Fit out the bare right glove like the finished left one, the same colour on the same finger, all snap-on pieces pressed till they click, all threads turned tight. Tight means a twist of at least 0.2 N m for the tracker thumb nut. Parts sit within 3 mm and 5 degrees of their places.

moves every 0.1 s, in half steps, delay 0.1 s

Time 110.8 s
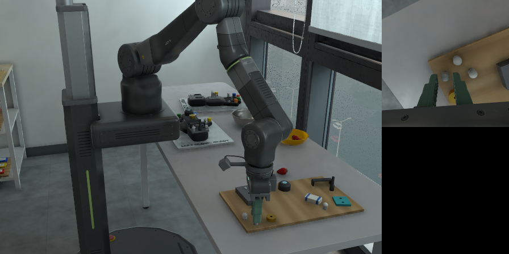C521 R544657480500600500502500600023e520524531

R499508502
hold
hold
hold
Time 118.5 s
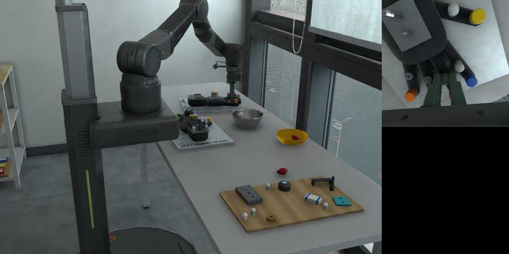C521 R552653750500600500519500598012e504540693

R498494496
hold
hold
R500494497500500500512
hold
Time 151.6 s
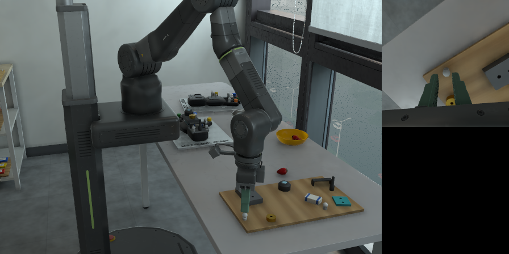C521 R537652485499600500519500598021e517517533

hold
hold
R499498504
hold
R499500504
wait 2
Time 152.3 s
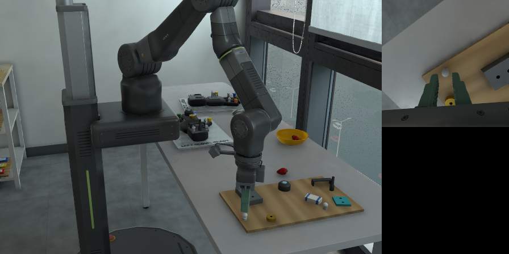C521 R537652486499600500519500598021e517517533

R499514502
R499528502
R500532500
R500524500
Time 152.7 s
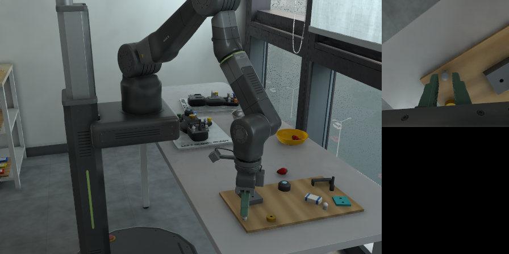C521 R537656486499600500519500598021e518519532

R499516502
R499508502
R499504502
hold
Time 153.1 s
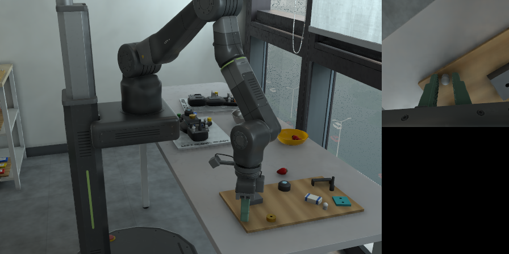C521 R537660485499600500519500598021e519522531

hold
hold
R499498502498500499478
hold
hold
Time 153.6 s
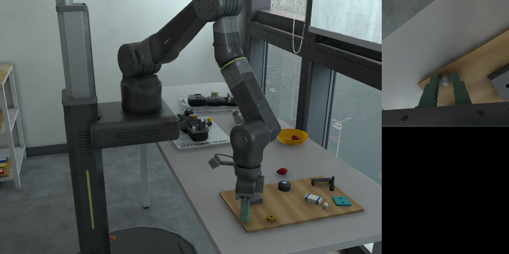C521 R537660485500600500519500598021e519522531

hold
hold
hold
R501486508500502500500
R506462518
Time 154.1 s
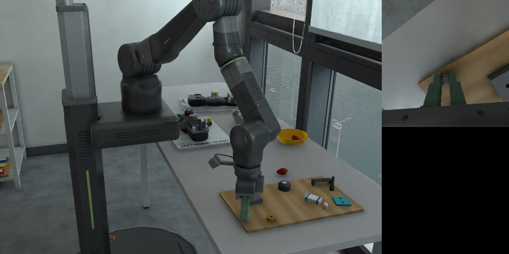C521 R537660485500600500519500598011e519522531

R517446544500502500500
R531446577500502500500
R543456607500504500500
R548464621
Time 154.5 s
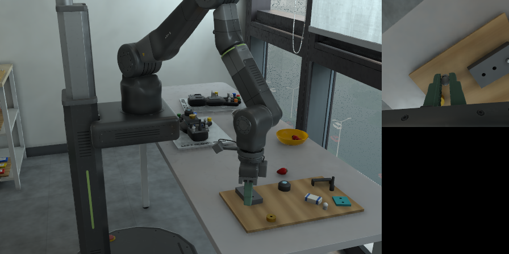C521 R541651495500600500520500598011e519513539

R546472627502504501500
R542476629501504498500
R537480631501504498500
R533482633501504498500
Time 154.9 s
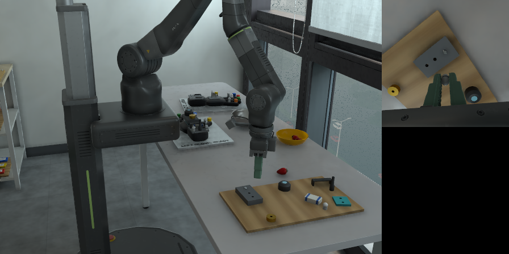C521 R551644521500600499523501597011e525504557

R531484633502504501500
R528484633502504501500
R524486635501506498500
R518488636501506498500
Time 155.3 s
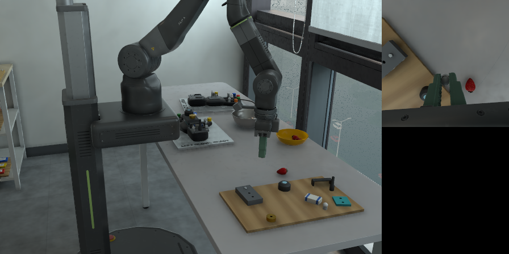C521 R558641549499600500526501596011e529499577

R514490638501504498500
R511490638500504500500
R507490637500506500500
R500492637503506500500
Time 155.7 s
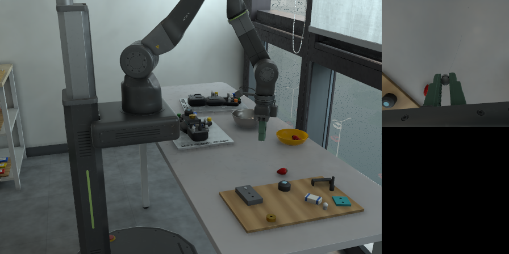C521 R562639578500600499530501595011e530495597

R497494637503506500500
R491494638503506500500
R487494637
R483494636500504500500
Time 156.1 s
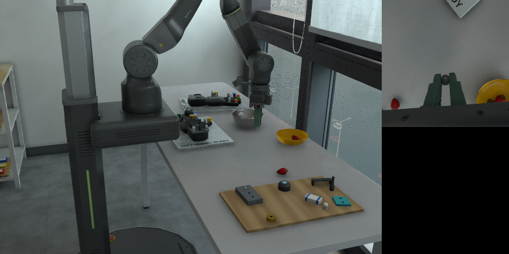C521 R562638607500600499534501594011e526494617

R478496635500506500500
R473496636503506500500
R468498635503506500500
R465498633502506501500
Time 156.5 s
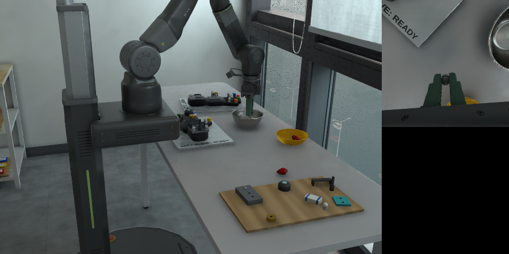C521 R556637640500600500538500592011e517494639

R461498632502506501500
R455498630502506501500
R450500629501506498500
R446502625
